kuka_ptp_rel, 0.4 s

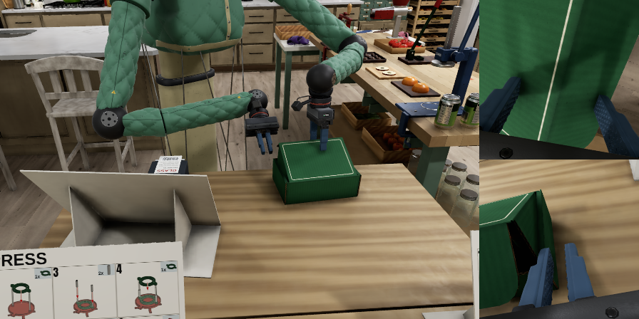R joints 24 32 -71 118 -28 -101 91, 607 -105 890, 77 -39 -50, -45 -89 0, 14. L joints 48 31 -70 104 50 -88 -51, 705 32 915, 12 -6 -99, -88 45 -14, 79. Torso joints 873. Base. Camera 1410 -792 1449, -71 51 -49, 59 81 -2

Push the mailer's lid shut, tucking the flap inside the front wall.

L: PTP_REL {A1 -0.05, A2 0.00, A3 0.01, A4 -0.01, A5 -0.05, A6 0.02, A7 -0.01}
L: GRIP(78.3)
